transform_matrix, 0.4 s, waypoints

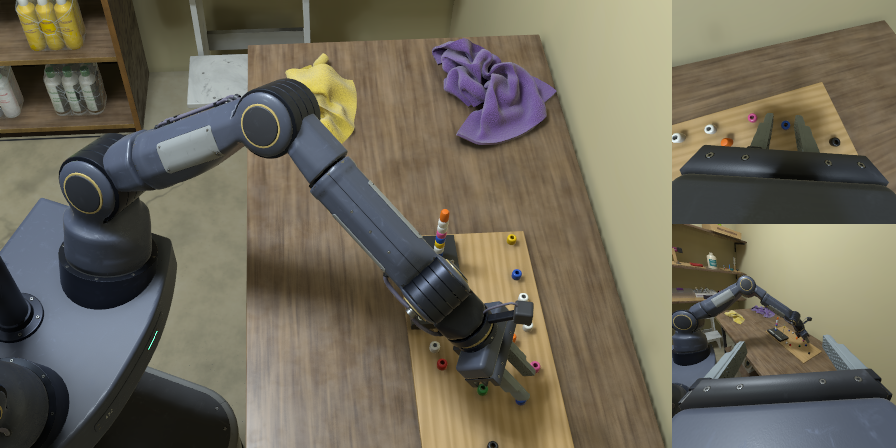R 359 -315 394, 34 93 -14, 92 -29 27, 110. L 753 144 63, 66 1 -75, 2 -100 0, 30. Base. Camera 691 -465 1176, -21 56 -80, 94 35 0
right matrix: -0.208 0.919 0.335 0.359 0.219 -0.290 0.932 -0.315 0.953 0.267 -0.141 0.394; gripper: 0.110
left matrix: 0.754 0.016 0.657 0.753 0.010 -1.000 0.013 0.144 0.657 -0.004 -0.754 0.063; gripper: 0.030
base: 0.000 0.000 0.000

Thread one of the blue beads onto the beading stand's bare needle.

right matrix: -0.209 0.919 0.335 0.359 0.220 -0.290 0.931 -0.315 0.953 0.268 -0.141 0.394
left matrix: 0.756 0.016 0.654 0.760 0.010 -1.000 0.013 0.140 0.654 -0.003 -0.756 0.029
